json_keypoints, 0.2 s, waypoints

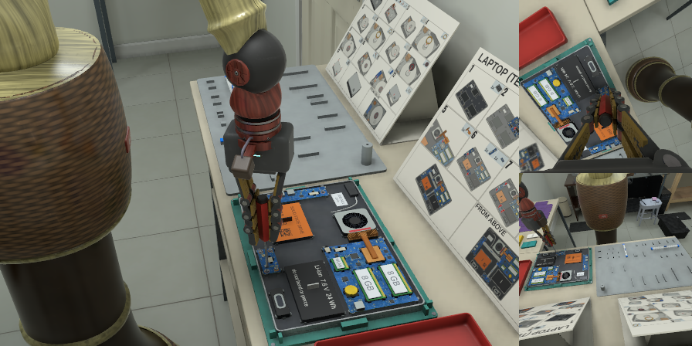R 437 -310 962, 1 0 -100, -95 32 -1, 16. Camera 384 -1005 1539, 6 82 -56, 99 -10 -5
{"arm": {"points": [436.7, -309.8, 1081.9, 454.5, -315.8, 962.1, 420.5, -304.5, 961.8]}}

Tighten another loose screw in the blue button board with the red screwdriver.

{"arm": {"points": [435.8, -309.9, 1077.1, 446.0, -313.4, 957.2, 427.1, -307.0, 957.0]}}
